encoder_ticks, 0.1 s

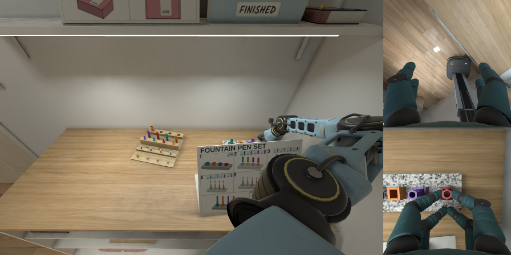R joints 90 112 -126 72 -79 36 -87, 209 -750 74, 24 -25 -94, -72 -70 0, 10, tips 19 -14 130, 19 13 130, -19 5 130, -19 -5 130. L joints 116 43 -101 86 -72 98 -47, 509 214 386, 0 0 -100, 0 -100 0, 112, tips 19 66 131, 19 -66 131, -19 -66 131, -19 66 131. Torso joints 775. Base. Head -46 41. Camera 111 -62 683, 52 -54 -66, -72 -70 0
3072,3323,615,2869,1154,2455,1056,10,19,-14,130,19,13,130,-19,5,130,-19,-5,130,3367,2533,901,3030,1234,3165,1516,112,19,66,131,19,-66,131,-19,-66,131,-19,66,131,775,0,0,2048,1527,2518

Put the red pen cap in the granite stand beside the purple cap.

3079,3315,594,2861,1165,2443,1051,0,19,-3,125,19,-4,122,-19,-12,120,-19,12,120,3367,2532,901,3030,1234,3165,1516,112,19,66,131,19,-66,131,-19,-66,131,-19,66,131,775,0,0,2048,1528,2518
